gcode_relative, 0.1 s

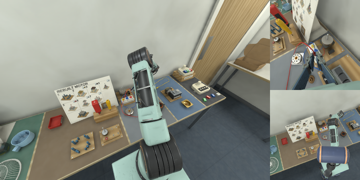R 576 -141 144, 15 59 -79, 96 -27 -2, 10. Base. Camera -6 101 758, 65 -30 -70, -41 -91 0

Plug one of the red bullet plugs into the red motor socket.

G91 G1 X1.3 Y0.5 Z-13.0 A0.5 B-0.2 C-0.1 S0.3
